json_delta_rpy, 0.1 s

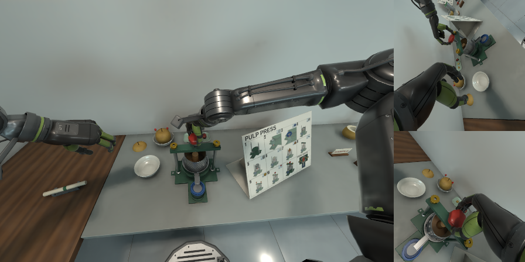R 461 -29 257, -1 0 -100, 93 36 0, 44, tips 15 17 125, 24 76 125, 7 77 125, -10 43 56, -22 42 51. L 399 284 292, 33 9 -94, -26 97 0, 42, tips 16 -18 124, 24 -75 125, 7 -75 125, -10 -40 66, -22 -39 60. Base. Camera 105 -5 624, 73 -6 -68, -8 -100 0

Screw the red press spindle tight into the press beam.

{"right": {"rotation": {"roll": 0.1, "pitch": 0.0, "yaw": -11.7}, "grip": 0.30}, "left": {"position": {"x": -0.2, "y": 0.4, "z": 0.0}}}
